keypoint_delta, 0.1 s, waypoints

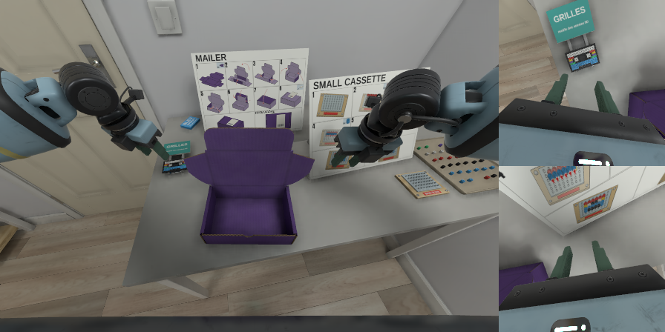R 258 331 311, 1 97 25, 100 -1 0, 38. L -270 333 348, 7 97 23, 95 0 -30, 51. Base. Camera 449, 0 75 67, 100 0 0

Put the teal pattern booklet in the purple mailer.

R499501498501498504501498504 L489512548528502449497499530 B500500500
